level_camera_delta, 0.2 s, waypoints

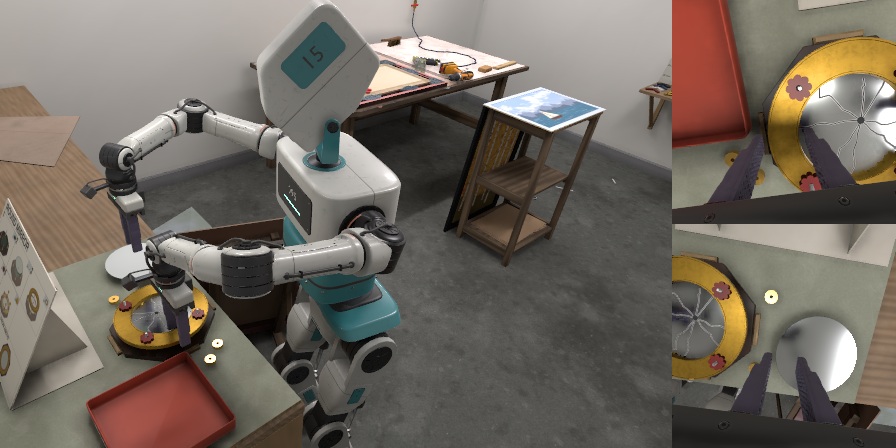R -488 820 1047, 0 100 -1, -65 0 76, 34. L -318 907 819, 0 100 0, -65 1 76, 57. Base. Camera 969, 4 56 82, 100 -7 0

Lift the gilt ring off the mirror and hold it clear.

R500500501500500500499 L500502500500500500460 B500500500
